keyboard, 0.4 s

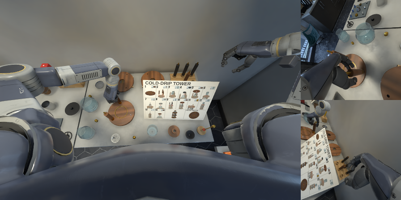R 349 374 326, -3 100 4, -68 -5 74, 33, tips 15 23 125, 24 71 125, 6 71 125, -10 40 66, -22 39 59. L -226 632 308, 16 97 19, 58 -25 78, 31, tips 15 -24 124, 24 -70 125, 6 -70 125, -10 -40 64, -21 -39 59. Base. Head -3 66. Camera 767, 0 91 41, 100 0 0

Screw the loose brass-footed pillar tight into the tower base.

L> r2 k7 q28 l9 ring 0 0 2
